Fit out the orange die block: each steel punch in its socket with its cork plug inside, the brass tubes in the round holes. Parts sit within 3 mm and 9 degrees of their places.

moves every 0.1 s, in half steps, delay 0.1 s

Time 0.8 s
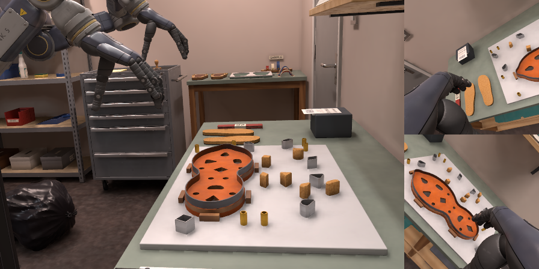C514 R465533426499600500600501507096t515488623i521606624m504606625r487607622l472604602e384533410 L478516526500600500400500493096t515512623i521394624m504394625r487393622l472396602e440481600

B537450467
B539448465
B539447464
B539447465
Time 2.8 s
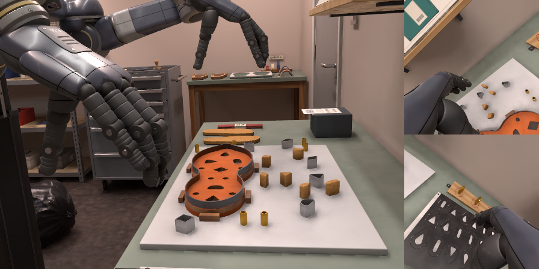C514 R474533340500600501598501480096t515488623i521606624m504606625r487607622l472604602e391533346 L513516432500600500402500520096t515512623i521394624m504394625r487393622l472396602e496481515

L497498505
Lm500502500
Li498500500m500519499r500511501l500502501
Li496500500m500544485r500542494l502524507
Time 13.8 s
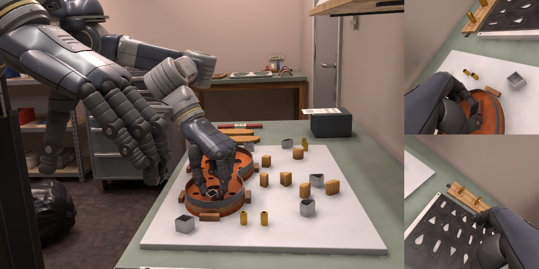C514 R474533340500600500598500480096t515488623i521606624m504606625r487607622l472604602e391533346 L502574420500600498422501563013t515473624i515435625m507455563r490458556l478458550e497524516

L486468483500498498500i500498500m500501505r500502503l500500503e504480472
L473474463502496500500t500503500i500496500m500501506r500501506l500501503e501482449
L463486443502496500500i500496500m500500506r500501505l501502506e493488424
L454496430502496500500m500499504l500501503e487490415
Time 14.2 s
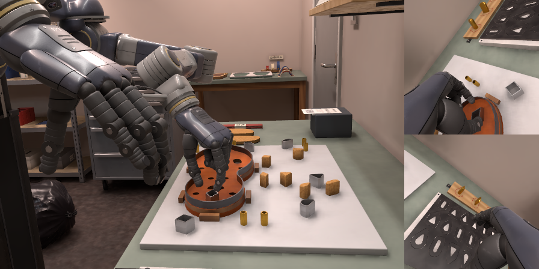C514 R474532340500600500598500480096t515488623i521606624m504606625r487607622l472604602e391533346 L498568414500600499421501562017t515475624i515431625m507456568r490460560l478459553e496520505

L457502434500496500500m500499503r500500502l501502504e482494420
L464508449500496500500r500500502l501501503
L477518472m500500502r500500502
L490522492r500500502
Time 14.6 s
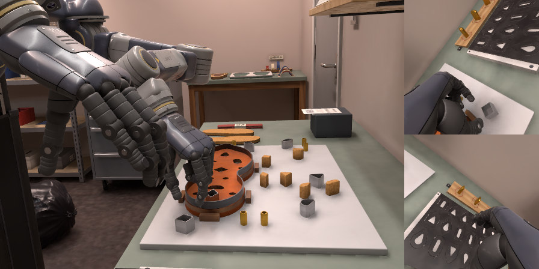C514 R474533340500600501598500480096t515488623i521606624m504606625r487607622l472604602e391533346 L489569400500600500420500559020t515477624i515429625m507455571r490460563l479461558e493520491

L496514501r500500502l500500501
Lm500501501r500500502
hold
Lt501501500m500501501
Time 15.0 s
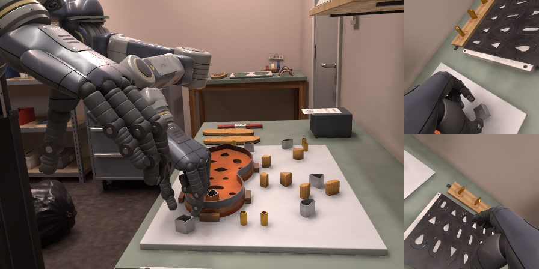C514 R474533340500600500598500480096t515488623i521606624m504606625r487607622l472604602e391533346 L489572400500600500419500559019t515477624i515429625m507456573r490460566l479461559e492522491

L498500502m500501501
L501510504
L501518504500498500500
L498518502
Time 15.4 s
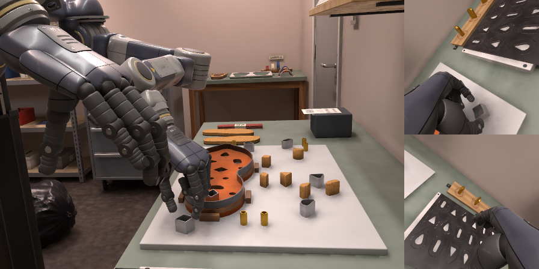C514 R474533340500600500598500480096t515488623i521606624m504606625r487607622l472604602e391533346 L489574400500600500419500559020t515478624i515429625m507457574r490460566l479461559e492523491

L498514500t500497500i500503500
L498510502t500496500i500504500
L498506502i500504500
L498502502t500497500i500504500
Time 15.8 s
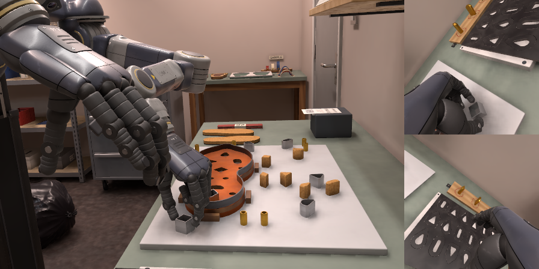C514 R474533340500600501598500480096t515488623i521606624m504606625r487607622l472604602e391533346 L489577400500600500419500559015t516475624i515432625m507457574r490460566l479461559e492524491

Lt500497500i500504500
Li500504500
Lt499497500i500504500
L498496502t499500500i500502500
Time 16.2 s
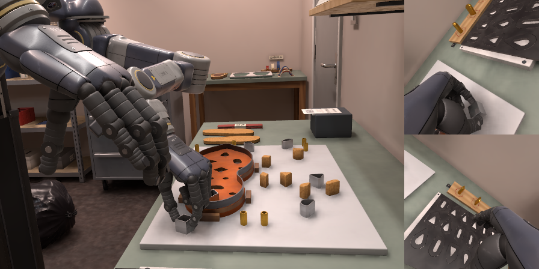C514 R474533340500600500598500480096t515488623i521606624m504606625r487607622l472604602e391533346 L489577400500600500419500559011t515472624i515436626m507457574r490460566l479461559e492524491

L498484502t500498500i500504499
L499468504t501493498i501508497m500500498r500500498l500500498e506480501
L500456508t501489497i501510496m500500497r500500497l501500497
L503452516500502500500i501509497m500500497
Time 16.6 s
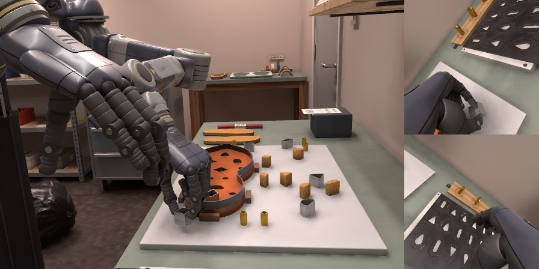C514 R474533340500600501598500480096t515488623i521606624m504606625r487607622l472604602e391533346 L489571400500600500419500559010t515472624i515438625m507457572r490460564l479461558e493521491

L511464539500506500500t501489498i501509498m500500497r500500497l501499497
L519480565500510500500m500500497r500500497e522496569
L524492591500512500500m500500497l500500498e522500600
L530496606500514500500i502511497m500500497r500500497l500500498e516502619
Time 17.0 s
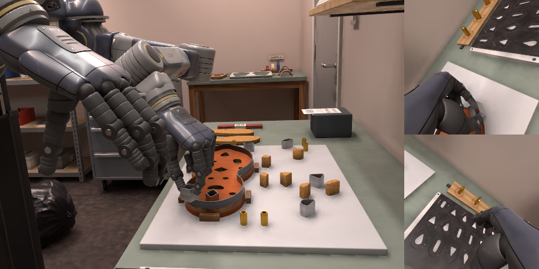C514 R474533340500600501598500480096t515488623i521606624m504606625r487607622l472604602e391533346 L493566413501600500423500564009t515471624i515437625m507457569r490460561l479460555e497520506

L531500612500516502500e504506628
L531500612500516502500t501490497m500500497r500499497l500499498e491508633
L531500612500516500500e478502632
L533498611500514500500i501510497m500500497r500499498l500499498e467496626
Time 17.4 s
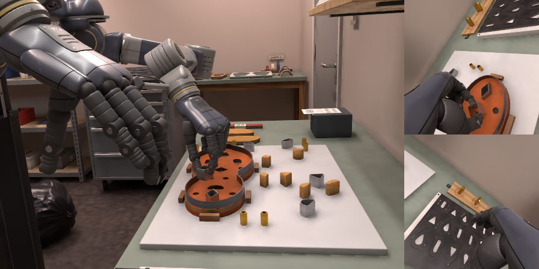C514 R474533340500600501598500480096t515488623i521606624m504606625r487607622l472604602e391533346 L500566438500600500432500573009t515471624i516437625m507457565r490459558l479460553e495521536

L531498604500514500500e458496614
L527502594500514500500e452496599
L521510575500510500500m499499499r500499499l500499499e457498575
L516516554502506500500
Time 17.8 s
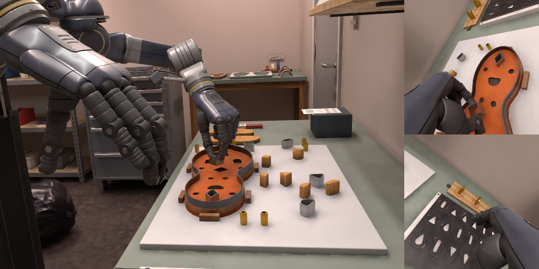C514 R474533340500600500598500480096t515488623i521606624m504606625r487607622l472604602e391533346 L506567458500600499439501579009t515471624i515437625m507456563r490459557l478459551e485520558

L509522529502504500500
L502522510m500499500r499499499
L498516502
hold
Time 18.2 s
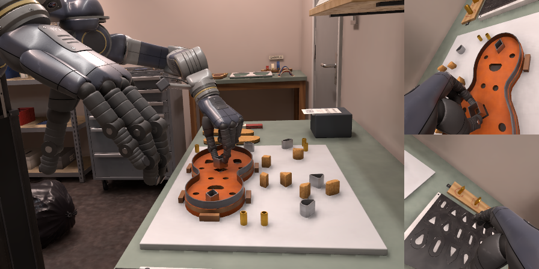C514 R474533340500600501598500480096t515488623i521606624m504606625r487607622l472604602e391533346 L508571462500600500440500580010t515471624i515437625m506455563r490458556l478458551e482522561

hold
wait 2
L498500502
L498504502500500498500
L498506502
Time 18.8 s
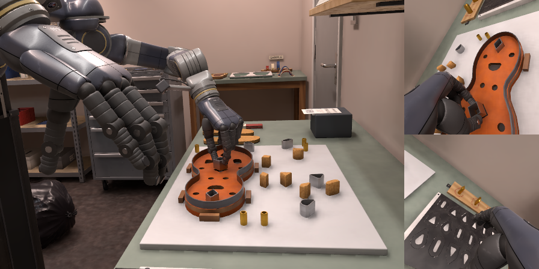C514 R474533340500600500598500480096t515488623i521606624m504606625r487607622l472604602e391533346 L508572462501600500440501580010t515471624i515437625m506455563r490457556l478458551e482523561

L498508500
L498508500
L498504502
hold
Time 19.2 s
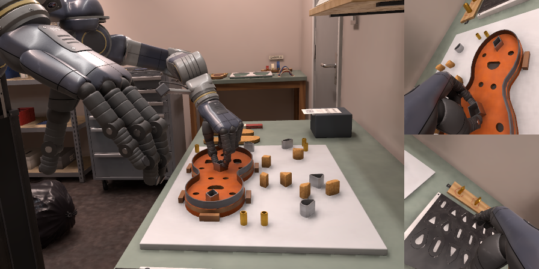C514 R474533340500600500598500480096t515488623i521606624m504606625r487607622l472604602e391533346 L508574462501600500440501580010t515471624i515437625m506455563r490457556l478458551e482524561

L498500502
hold
hold
L498500500
L498502500t501492498i501508498
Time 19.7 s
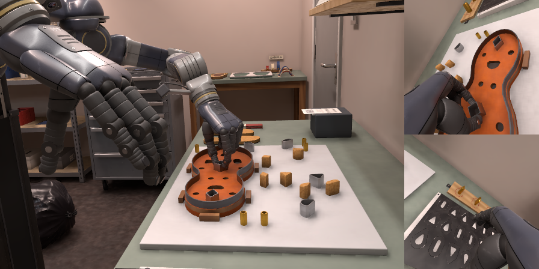C514 R474533340500600500598500480096t515488623i521606624m504606625r487607622l472604602e391533346 L508574462501600500440501580010t515471624i515437625m506455563r490457556l478458551e482524561

L498502502t500497499i500503499
L498502502t500501500i500499500
L498500502t500502500i500498500
L498494502t500503500i500497500
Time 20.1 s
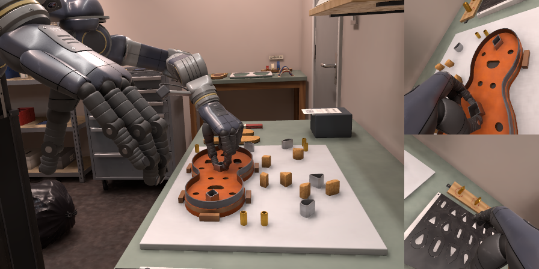C514 R474533340500600500598500480096t515488623i521606624m504606625r487607622l472604602e391533346 L508574462501600500440501580012t515473624i515435625m506455563r490457556l478458551e481524561

L498480502t500504500i500496500
L500470498t500503500i500496500m500500501r500500501l500500501
L510470481500496500500m500501505r500500503l500502504
L524474462500494500500i500498500m500500506r501503505l500501503e534482458
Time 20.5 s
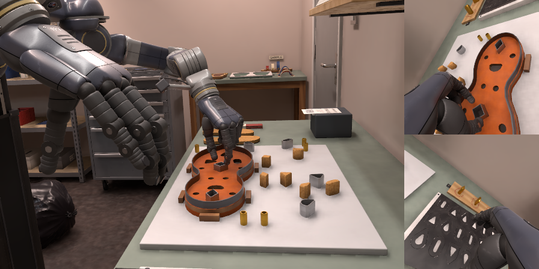C514 R474532340500600500598500480096t515488623i521606624m504606625r487607622l472604602e391533346 L509569460501600500439501579018t515476624i515431625m506455564r490458557l478458552e484522559

L540486440500492500500m500500506r500502506l501501504e543484437
L554494420500490500500i500499500m500500503r500501503e548492411
L561498408500488500500m500500502r500500502l501502504e545494400
L563498406500486500500m500500502r500500502e536492398
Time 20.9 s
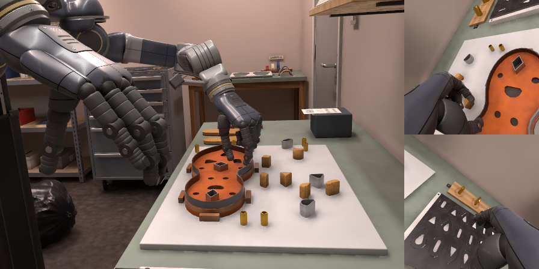C514 R474533340500600500598500480096t515488623i521606624m504606625r487607622l472604602e391533346 L520567443500600501434500575019t515476624i515430625m506456570r490460562l478460556e494519541

L563498404498486498500m500500502r500501503l501501503e527492393
L563498404498486498500m500500502r500500502l500500502e518492389
L560498411500486498500m500500502r500500502e510492387
L555500418500488498500l500500501e501488395
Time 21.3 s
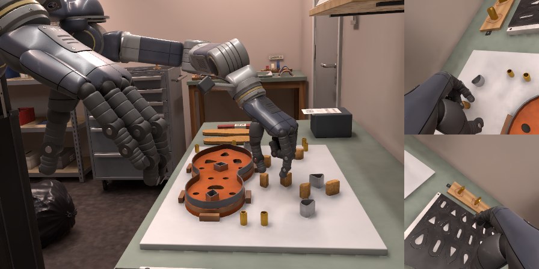C514 R474533340500600500598500480096t515488623i521606624m504606625r487607622l472604602e391533346 L534567422500600501426499567019t515476624i515429625m506456572r490460565l479461559e498517517

L548506430498490498500m500500502r500500501
L538510449498492498500
L521518473m500501501
L508522492
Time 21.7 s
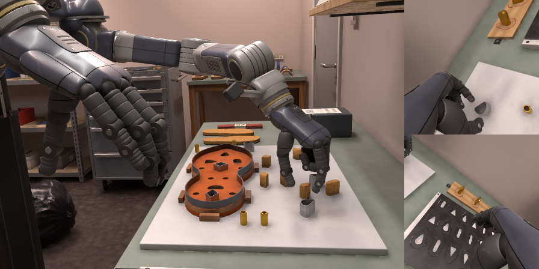C514 R474533340500600501598500480096t515488623i521606624m504606625r487607622l472604602e391533346 L543570409499600500423499563019t515476624i515429625m506456574r490460566l479461560e497517501

L502514502
hold
hold
hold
L497510503
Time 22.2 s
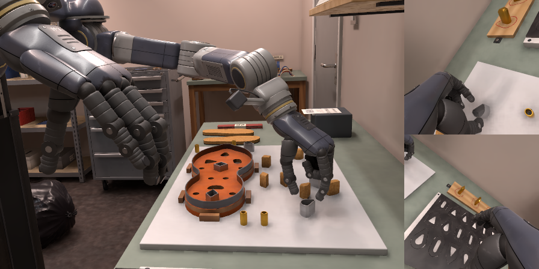C514 R474533340500600500598500480096t515488623i521606624m504606625r487607622l472604602e391533346 L543572409500600500423500563018t515476624i515429625m507457574r490460566l479461560e496518501

L497520503500502500500
L498518502
L498512502t500497500i500504500
L498510502t500496500i500505500
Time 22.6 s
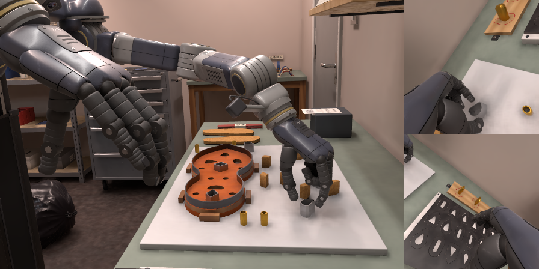C514 R474533340500600500598500480096t515488623i521606624m504606625r487607622l472604602e391533346 L543575409500600500423500564018t515476624i515430625m507457574r490460566l479461560e496520501

L498506502i500505500
Lt500497500i500505500
Lt500497500i500505500
Lt500497500i500505500
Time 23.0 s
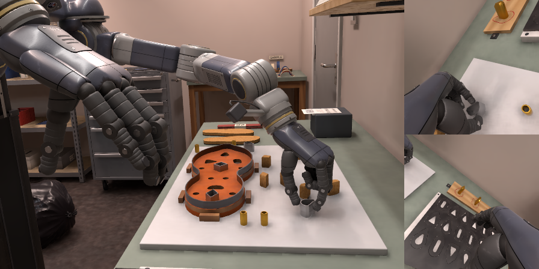C514 R474533340500600500598500480096t515488623i521606624m504606625r487607622l472604602e391533346 L543577409500600500423500564011t515472624i515436626m507457574r490460566l479461560e496520501

Lt500497500i501506500
L498496502i501504499
L498482502t500493498i501508497m500500498r500499498l500499498
L497464503t501488497i501511496m500500497r500500497l501500497
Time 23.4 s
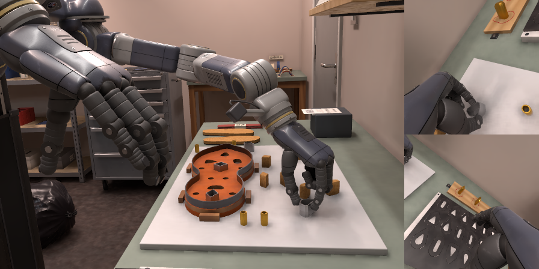C514 R474533340500600500598500480096t515488623i521606624m504606625r487607622l472604602e391533346 L543576409500600500423500564009t515472625i516438626m507457574r490460566l479461560e496520501

L490452508500506500500i501510497
L477452517500516500500t502487497i502511497m500500497r500500497l501499497e510480526
L455466535500534500500t501491498i501507498m500500497r500500497l501500497e511492557
L429484549500552500500t501495499i501505499m500500497e506510583
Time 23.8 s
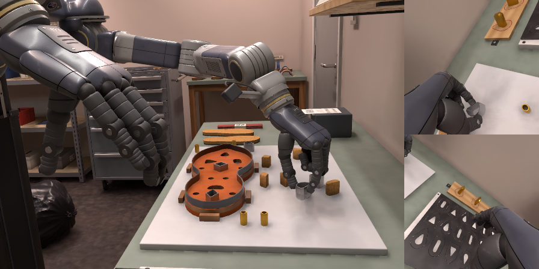C514 R474533340500600501598500480096t515488623i521606624m504606625r487607622l472604602e391533346 L539567411500600500429500571008t515470624i516439626m507457570r490460562l479460556e498516509

L410494563500568500500t501494498i501506498m500500497r500499497l500500498e500524590
L399498570500576502500t501493498i501508498m500500497e491530590
L398500568500576502500t501491498i501509497m500500497l500499498e486530577
L403502563500572502500t501490498i501510497m500500497r500499498e483530561
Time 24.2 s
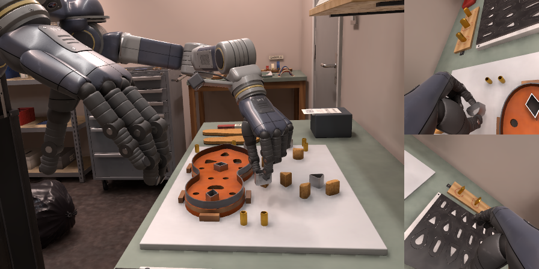C514 R474533340500600500598500480096t515488623i521606624m504606625r487607622l472604602e391533346 L520566425500600500473500596008t515471624i516439626m507456567r490459559l479460554e496522528

L419506551498560502500t501489497i501511496l500499498e485524542
L439514540498546502500t501488497m500499498
L464524524500526502500r499499499
L488526509t501490497i501509497m500499498r499499499l500499499
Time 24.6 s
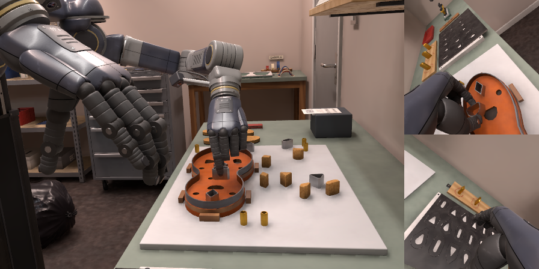C514 R474533340500600501598500480096t515488623i521606624m504606625r487607622l472604602e391533346 L504569435500600500514500599008t515471624i515439625m507456564r490458557l479459552e493527536

L498518502t501491498i501508498
Lt501495499i501505499m499500500
Lm500500502r500500501l500501501
Lm500501503r500500502l501501502
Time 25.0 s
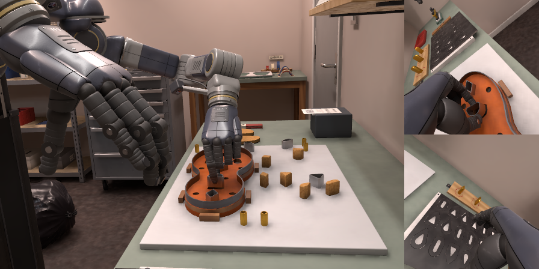C514 R474533340500600501598500480096t515488623i521606624m504606625r487607622l472604602e391533346 L504572435500600500515500599009t515471624i515438626m506455563r490458556l478458551e493528535

hold
L496498501500496500500
L496498501498490500500
L498500502
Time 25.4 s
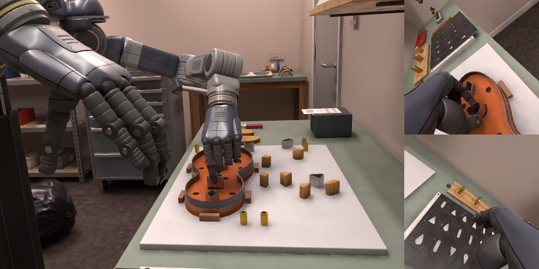C514 R474533340500600500598500480096t515488623i521606624m504606625r487607622l472604602e391533346 L503571435499600500512500599009t515471624i516438626m507456565r490458558l479459553e493529536

L498502502m500500502r500501501l500500501
L498504502
L498506502
L498508502
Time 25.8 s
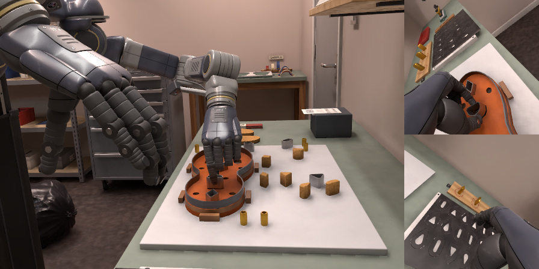C514 R474533340500600500598500480096t515488623i521606624m504606625r487607622l472604602e391533346 L503572435499600499510501599009t515471624i516438626m507456567r490459559l478459554e492529536

L498508502
L498504502
hold
hold
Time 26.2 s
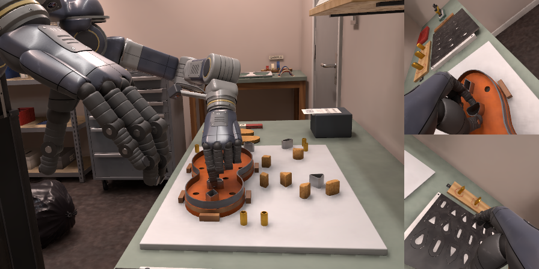C514 R474533340500600500598500480096t515488623i521606624m504606625r487607622l472604602e391533346 L503574435499600499510501599009t515471624i516438626m507456567r490459559l478459554e492530536

L498500502
L498502502t501496499i500504499
L498502502t500499500i500501500
L498502502t500501500i500499500
Lt500502500i500498500
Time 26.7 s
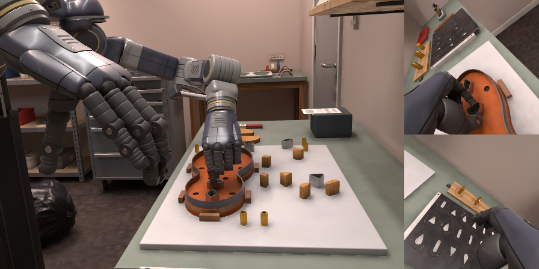C514 R474533340500600500598500480096t515488623i521606624m504606625r487607622l472604602e391533346 L503574435499600499510501599010t515471624i515438626m507456567r490459559l478459554e492531536

L498494502t500503500i500497500
L498480502t500505500i500496500
L499468504t500503500i500495500m500500502r500500502l500501502
L505468523500502500500t500501500m500500505r500499503l501502503e503480516
